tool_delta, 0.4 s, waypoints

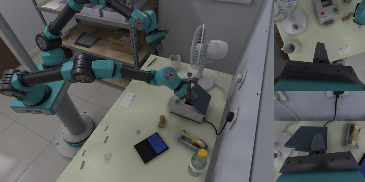R 231 722 572, 75 62 -23, -29 0 -96, 0. L 85 624 855, 36 84 -41, -80 5 -59, 0. Camera 908, -7 75 66, 100 9 0

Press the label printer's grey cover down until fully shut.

R442488509503486498501 L525489585503508488500
